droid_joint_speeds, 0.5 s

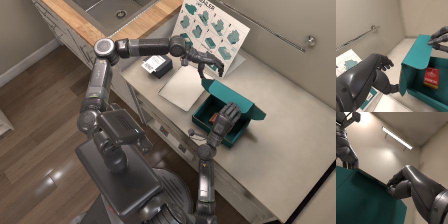R joints 22 16 -40 113 -87 -31 95, 536 -31 994, 97 23 -9, 9 3 100, 0, tips 16 37 124, 23 50 126, 3 51 124, -12 49 120, -27 47 109. L joints 101 51 -95 91 108 -37 6, 589 143 972, 1 -41 -91, -83 50 -24, 60, tips 14 -10 124, 21 -84 125, 4 -84 125, -13 -84 122, -28 -87 109. Torso joints 228. Base. Camera 65 -318 1979, 22 40 -89, 78 -63 -9

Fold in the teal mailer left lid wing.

[0.00, 0.00, 0.00, 0.01, 0.02, 0.00, -0.02, 1.00, 0.000, 0.000, 0.000, -0.001, -0.002, 0.000, 0.000, 0.003, 0.002, 0.000, 0.000, 0.000, 0.000, 0.000, 0.000, 0.07, 0.03, -0.11, 0.13, -0.08, 0.09, 0.13, 0.37, 0.003, 0.000, 0.002, 0.000, 0.000, 0.000, 0.000, 0.000, 0.000, 0.000, 0.000, 0.000, 0.000, 0.000, 0.000, -0.003, 0.000, 0.000, 0.000]
